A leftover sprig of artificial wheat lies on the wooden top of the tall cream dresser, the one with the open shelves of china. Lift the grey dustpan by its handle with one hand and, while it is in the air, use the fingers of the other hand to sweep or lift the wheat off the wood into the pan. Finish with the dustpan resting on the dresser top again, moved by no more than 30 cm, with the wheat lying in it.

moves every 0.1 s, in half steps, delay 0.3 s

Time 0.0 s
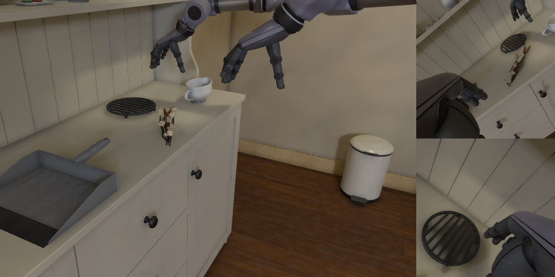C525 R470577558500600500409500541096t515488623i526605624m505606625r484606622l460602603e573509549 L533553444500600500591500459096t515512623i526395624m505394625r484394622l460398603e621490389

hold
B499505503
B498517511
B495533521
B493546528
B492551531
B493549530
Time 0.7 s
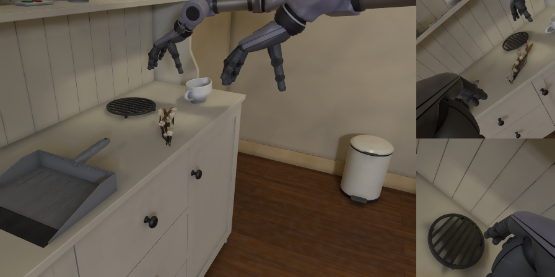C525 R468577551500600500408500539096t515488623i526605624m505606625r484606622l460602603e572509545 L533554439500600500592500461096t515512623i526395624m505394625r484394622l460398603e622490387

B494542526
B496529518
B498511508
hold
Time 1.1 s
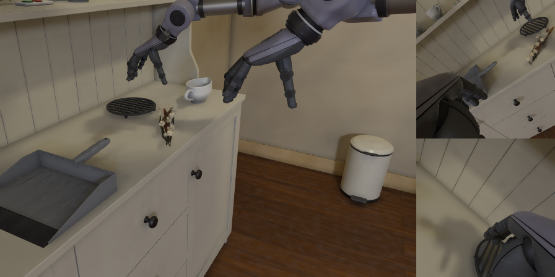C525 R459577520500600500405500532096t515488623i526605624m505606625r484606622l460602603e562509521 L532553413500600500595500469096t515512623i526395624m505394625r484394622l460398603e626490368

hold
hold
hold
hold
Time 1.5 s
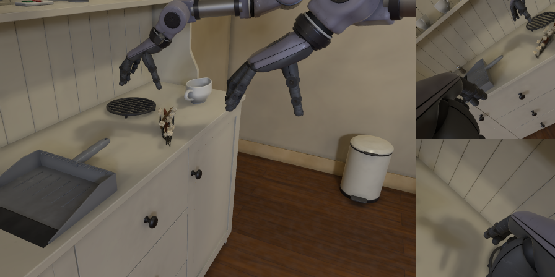C525 R456577508500600500404500528096t515488623i526605624m505606625r484606622l460602603e559509512 L533554404500600500596500472096t515512623i526395624m505394625r484394622l460398603e628490361

hold
R500510500e500510500 L500510500e500510500
R500526500e500526500 L500526500e500526500
R501540502e498538501 L500540500e501540502
R500548500e497540502 L500550500e502548508
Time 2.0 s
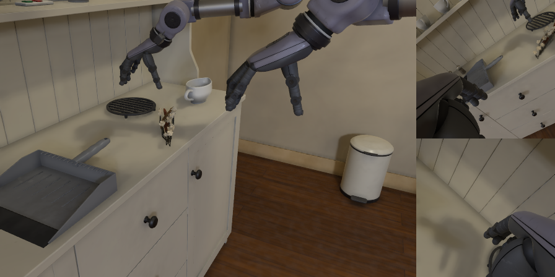C525 R456577508500600500404500528096t515488623i526605624m505606625r484606622l460602603e559509512 L533553404500600500596500472096t515512623i526395624m505394625r484394622l460398603e628490361

R500550500e497540502 L500552500e503548510
R500544500e498538501 L500544500e502542503
R500536500e500540500 L500534500e498536497
R500524500e505540497 L500522500e495528487
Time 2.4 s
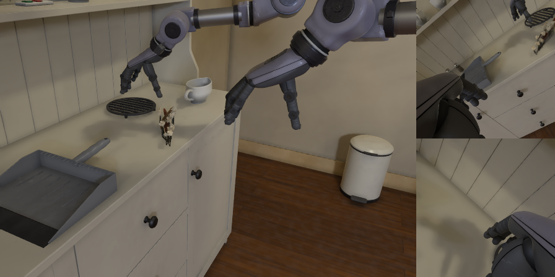C525 R456585508500600500404500528096t515488623i526605624m505606625r484606622l460602603e559516513 L533562404500600500596500472096t515512623i526395624m505394625r484394622l460398603e629498362

R500508500e504524495
hold
hold
hold
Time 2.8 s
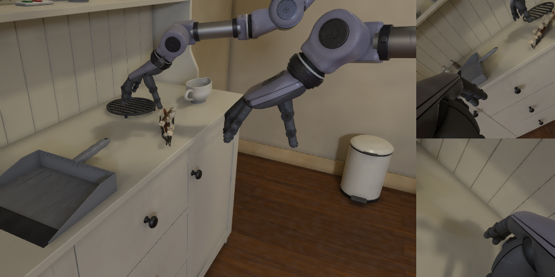C525 R456593508500600500404500528096t515488623i526605624m505606625r484606622l460602603e559525512 L533569404500600500596500472096t515512623i526395624m505394625r484394622l460398603e628506361

hold
R494508522503504510500t500503501i500497501m500497500r500497500l500498501 L484508505501500502500t500497501i500503501m500503500r500503500l500502501
R486516545507510519500t500506501i499494501m500493500r501494500l501495502 L468514509502500503500t500494501i499506501m500507500r501507500l501505502
R481522564511514526500t500509501i499491501m500491500r501491500l501493503 L457520513503500505500t500491501i499509501m500509500r501509500l501507503
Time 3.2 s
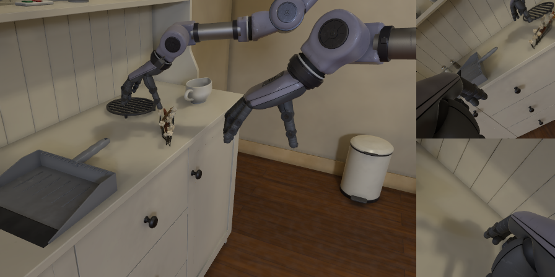C525 R456593508500600500404500528096t515488623i526605624m505606625r484606622l460602603e559525512 L533569404500600500596500472096t515512623i526395624m505394625r484394622l460398603e628506361

R477520569512516530500i500495500m500495500r500495500l501494503 L450522513504500507500t500490500i499509500m500510500r501510500l501506503
R479518572512516530500t500505500i500496500m500495500r500495500 L444524516506500506500t500490500i499509500m500510500r501510500l501505503
R482516573512514532500t500504501i500499500m500498500 L440526521504500507500t500490500i499510500m500511500r501510500l501507503
R489510564511512531500t500514501i500493501m500495500 L440526523504500507500t500494500i499510500m500511500r501510500l502507502
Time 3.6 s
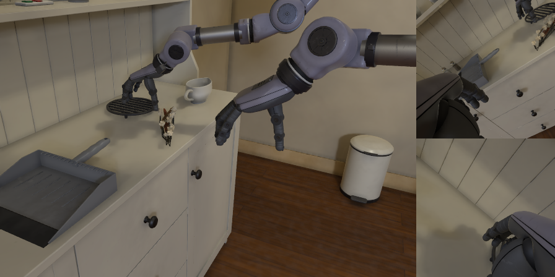C525 R453596516488599505407487534090t515494624i525598626m505600625r484600622l461597605e560526515 L527572405498600502596503472089t515505624i525402626m505401625r485401622l461403605e625513365

R494506559511510526500t499500500i500501500m500499500 L442524524503500505500t500494500i500503500m500505500r500505500l502509501
R496500553511508524500t500506500i500497500m500498500 L445522520503500505500t500495500i500503500m500504500r500504500
R498494549510506522500t500493499i500502499m500501500 L447520521503500505500t500499500i500499500m500501500
R502492543509506520500t500495499 L449520520503500505500t500492500i500505500m500503500
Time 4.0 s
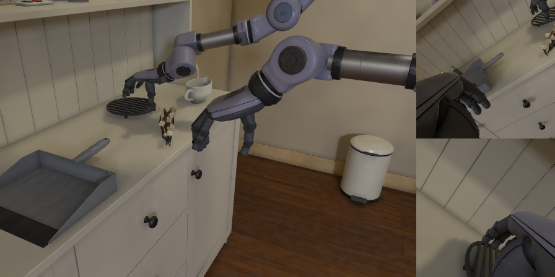C525 R448599532466593516417463542077t515503625i525594626m505595625r485595622l462593607e559525520 L514578410493600505596508472064t515494624i524415626m505414625r486414622l463411609e618525374

R502490540508506518500 L448520523t500499500i500501500m500501500
R504486535506504518500 L447518524502502503500t500497500i500501500m500501500
R508486530502500515500 L448516523502502503500t500502500
R515492526499496514500 L448516523502502503500
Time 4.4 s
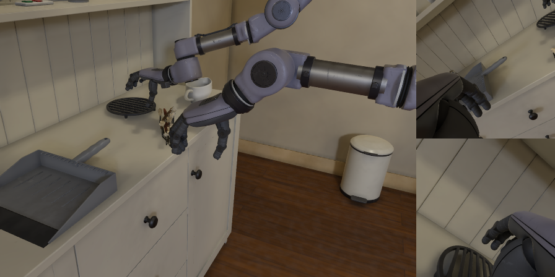C525 R448599543453585523426447542078t515501625i525594625m505594625r485595622l462593607e557524520 L502583414489599508595512472057t515489624i524417626m505418625r486418622l465418609e609533383

R516492523500492516500 L446516526502502503500
R519490521500488516500 L445516529m500499500
R522490518500486516500 L447516528501502502500
R522488515502484515500 L446516531502502503500
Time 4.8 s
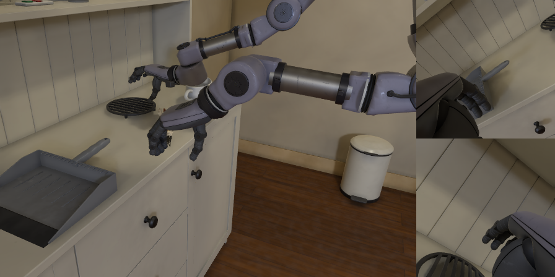C525 R449596550442578524433438541080t515499624i525594625m505595625r485595622l462593607e559526520 L491587419488599509594515471054t515488624i524418626m505419625r486418622l465418609e598539392

R520486507503482512500 L442512531502502503500
R523486503502482511500 L443512533501504502500
R527486498501480509500 L441512534
R531484494499478505500 L441512534500504500500
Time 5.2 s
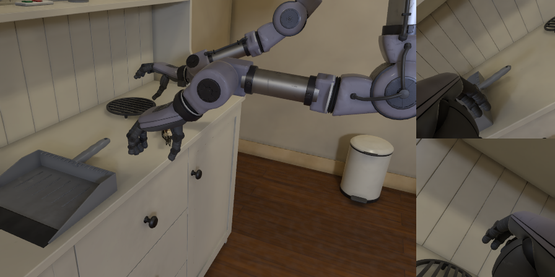C525 R452593554432571517436431533080t515499624i525594625m505595625r485595622l462593607e564530520 L478590426486598511594517469055t515488624i524418626m505418625r486418622l465418609e587543400

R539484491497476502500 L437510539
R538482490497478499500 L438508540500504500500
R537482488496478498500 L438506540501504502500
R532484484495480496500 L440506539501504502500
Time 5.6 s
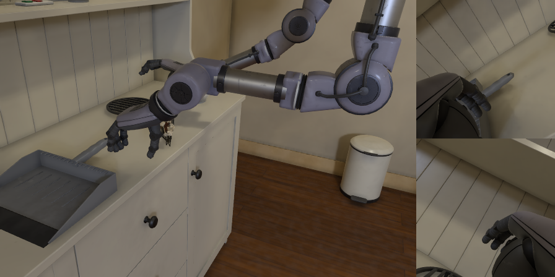C525 R457590554427567509436427525080t515499624i525594625m505595625r485595622l462593607e573535521 L467593432486598512593517467055t515488624i524418626m505418625r486418622l465418609e574544408

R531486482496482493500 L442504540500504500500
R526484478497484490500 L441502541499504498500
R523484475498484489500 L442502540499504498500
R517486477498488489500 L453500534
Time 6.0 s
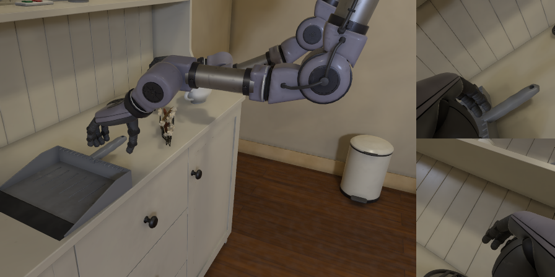C525 R466587550428570494430430515080t515499624i525594625m505595625r485595622l462593607e584539524 L452595442486598513592518464055t515488624i524418626m505418625r486418622l465418609e559541416

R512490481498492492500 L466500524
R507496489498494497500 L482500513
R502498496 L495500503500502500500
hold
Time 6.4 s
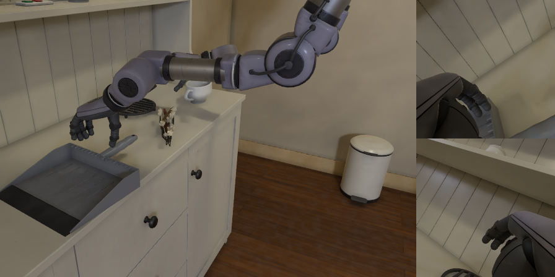C525 R471584545436575487424436508080t515499624i525594625m505595625r485595622l462593607e592541526 L440595451488598513591516461055t515488624i524418626m505418625r486418622l465418609e545536424

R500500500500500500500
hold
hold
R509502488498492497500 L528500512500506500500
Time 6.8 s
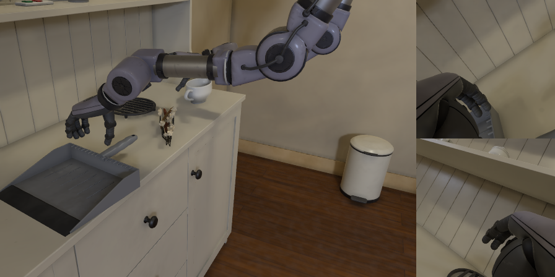C525 R472583543437576484422437506080t515499624i525594625m505595625r485595622l462593607e593542527 L437595452488598513590516461055t515488624i524418626m505418625r486418622l465418609e542534425

R519506473499486494500 L558500524500512500500
R528510468499482494500 L575504533500514500500
R526508469499482494500 L566508531500514500500
R513504483500488496500 L537526525500510500500
R503502494499496498500 L511546515
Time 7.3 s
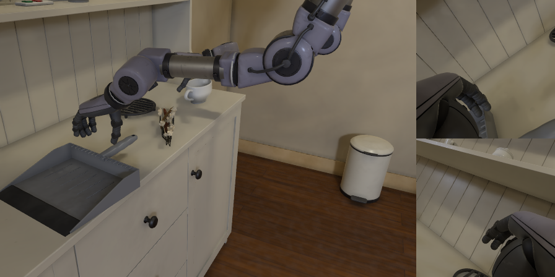C525 R474584540440578481421439503080t515499624i525594625m505595625r485595622l462593607e594542528 L443595455488598514589516457055t515488624i524418626m505418625r486418622l464418609e548537425

L495554507
L491554505
L493544504
L493532504
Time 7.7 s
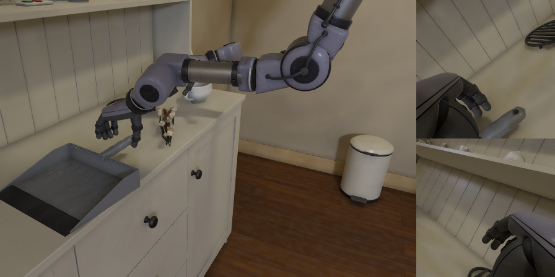C525 R478585536444579476419442496080t515499624i525594625m505595625r485595622l462593607e597542529 L452601460489598514585516450055t515488624i524418626m505418625r486418622l464418609e555539428

L497516502
L498506501
hold
hold
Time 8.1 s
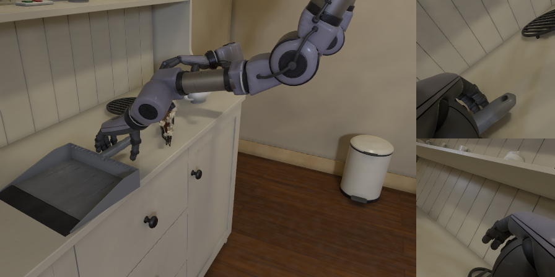C525 R478585536444579476419442496080t515499624i525594625m505595625r485595622l462593607e597542529 L451611461489598514585516451055t515488624i524418626m505418625r486418622l464418609e549537429

hold
hold
hold
L501500502
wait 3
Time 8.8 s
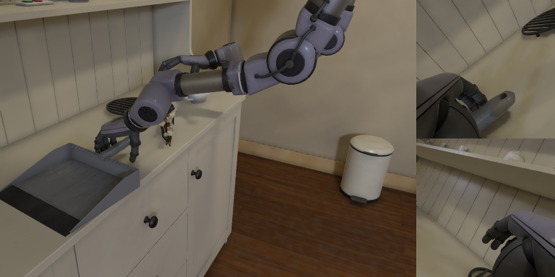C525 R478585536444579476419442496080t515499624i525594625m505595625r485595622l462593607e597542529 L451612461489598514585516451055t515488624i524418626m505418625r486418622l465418609e549537429

Lt502484500i499514500m500513500r501514500l502508500
Lt503476501i499509502m500511501r501513500
Lt503477500i499509501m500518494r502518496
Li499509501m500518493r501518494
Lt501494499i499511499m500517492r501517493
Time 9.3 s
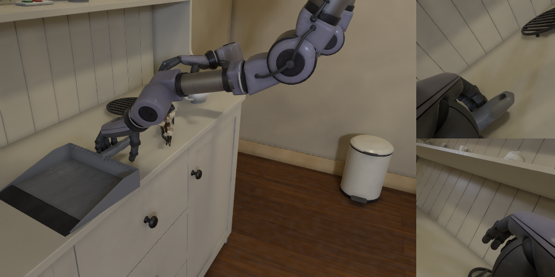C525 R478585536444579476419442496080t515499624i525594625m505595625r485595622l462593607e597542529 L451612462489598514585517451040t516480625i523425626m505425626r487425622l466422609e549537429

Li499512499m500516491r501516492
Lt500498500i499510498m500515489r501515491
Lt501496499m500514488r501514490
Lt501494498m500512487r501513489
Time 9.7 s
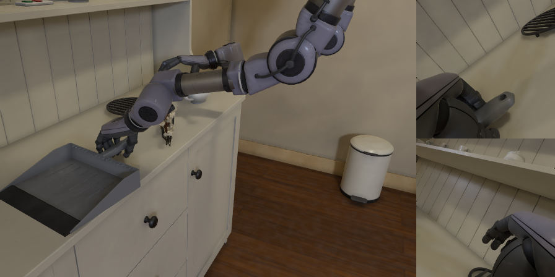C525 R478585536444579476419442496080t515499624i525594625m505595625r485595622l462593607e597542529 L451612462489598514585516451006t519463625i522437627m505447617r488445616l466425609e549537429

Lt501493498m500511487r501512488
Lt501493498i500501500m500509486r501511487
Lt500496499m500507487r501510487
Lt500499500m500504489r500509486l502507500
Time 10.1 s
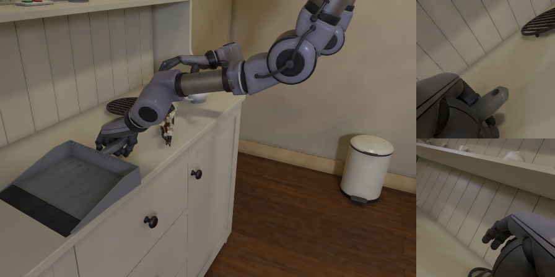C525 R478585536444579476419442496080t515499624i525594625m505595625r485595622l462593607e597542529 L451612462489598514585516450000t519460624i521445625m505464601r490463604l466425609e549537429

Lt499504501m500501491r500507486l503514499
Lt499507502m500500493r500506486l503516498
Lt498507502m500499494r500505486l503516496
Lt499507502m500498495r500503487l503515495
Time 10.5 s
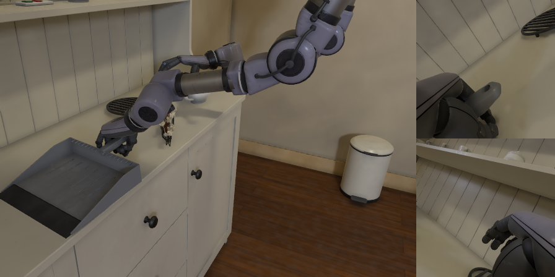C525 R478585536444579476419442496080t515499624i525594625m505595625r485595622l462593607e597542529 L451612462489598514585517451000t520458624i521445626m505472586r491475587l467430609e549537429

Lt499503501m500498495r500500491l503514494
Lt500498500m500497495r500500495l503514492
Lt501492498m500497495r500500496l503513491
Lt502488496m500497495r500500495l502512490
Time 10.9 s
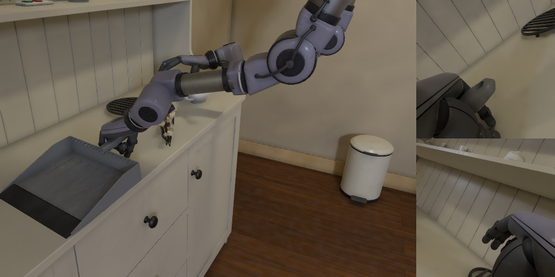C525 R478585536444579476419442496080t515499624i525594625m505595625r485595622l462593607e597542529 L451612462489598514585517451000t518466626i521446626m505471578r491480570l471451604e549537429

Lt502489495m500497495r500500494l502511489
hold
Lt499506502m500497495r500500497l501506491
Lt498511504m500497494r500500496l501506490
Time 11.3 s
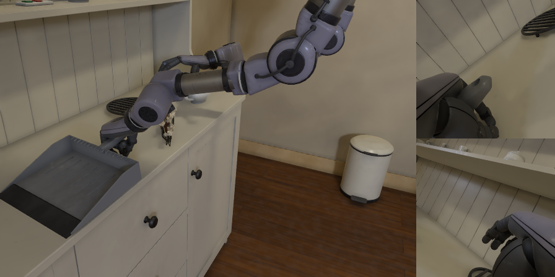C525 R478585536444579476419442496080t515499624i525594625m505595625r485595622l462593607e597542529 L451612462489598514585517451000t519458624i521445626m505467573r490479565l475468592e549537429

Lt498514504r500499495l501506489
Lt498511503m500498494r500499495l501504490
Lt500503501m500498494l500502494
L497496499t501492499m500498494r500499498l500500497
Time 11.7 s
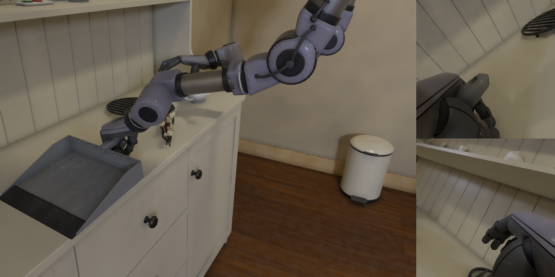C525 R478585536444579476419442496080t515499624i525594625m505595625r485595622l462593607e597542529 L451612462489598515585517451000t518465626i521445626m505464569r490479559l476476581e549537429

hold
hold
Lt501494498m500496497
Lt501491496
